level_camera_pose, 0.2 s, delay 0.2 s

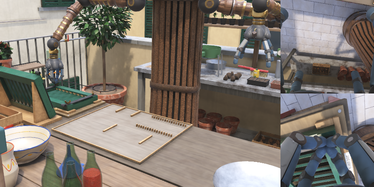R -624 636 2223, 0 100 0, 99 0 -13, 2, tips 0 -15 175, 10 -2 175, 0 7 172, -11 -1 174. L 592 324 1583, 0 100 0, -95 0 -31, 195, tips 0 110 179, 110 0 179, 0 -110 179, -110 0 179. Base. Camera 728, 0 31 95, 100 -1 0
R344659806500600500599500487002t500500500i500500500m500500500r500500500 L648581646500600500405500469195t500500500i500500500m500500500r500500500 B500500500

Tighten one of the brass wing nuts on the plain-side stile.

R345660806500600500573500432000t500502499i494502497m500496499r508500496
